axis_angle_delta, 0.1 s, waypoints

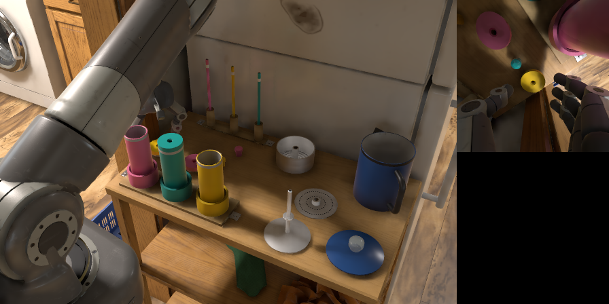R 605 353 64, 6 9 -99, -82 57 0, 77, tips 0 -51 176, 30 49 178, 0 49 178, -30 49 178. Base. Camera -95 -447 823, 61 48 -62, 60 -80 -3

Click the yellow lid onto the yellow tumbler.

position: 0.0 -0.1 -0.3; rotation: 0.54 -0.12 -0.83 0.4; gripper: 7.6; thumb: 0.0 0.0 0.0; index: 0.0 0.1 0.0; middle: 0.0 0.0 0.0; ring: 0.0 0.0 0.0
base: 0.1 0.0 0.0
